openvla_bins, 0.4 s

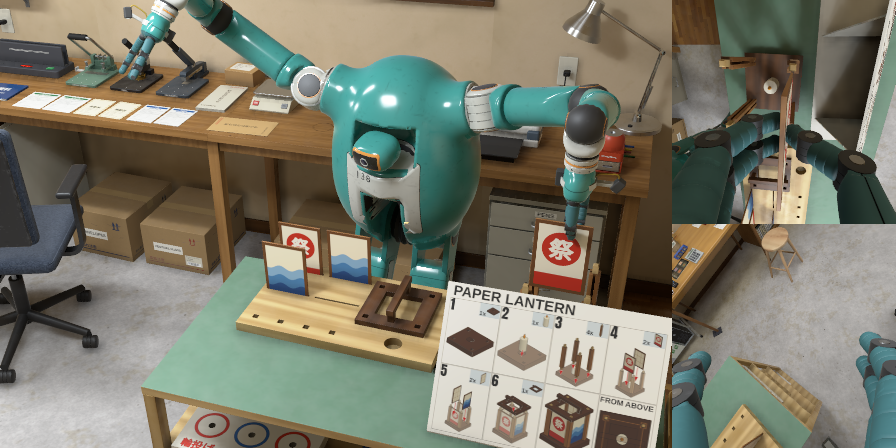R -479 -355 1992, -49 87 3, -33 -21 92, 126, tips 0 -75 146, 12 74 147, -12 74 147. L 458 13 1652, 5 81 58, -37 55 -74, 0, tips 0 8 145, 12 -8 146, -12 -7 146. Base. Camera 1221, -3 -86 -51

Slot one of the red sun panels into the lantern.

128 128 128 128 128 128 255 128 128 128 128 128 128 128 128 128 129 137 133 128 128 128 0 128 128 128 128 128 128 128 128 128 128 128 128
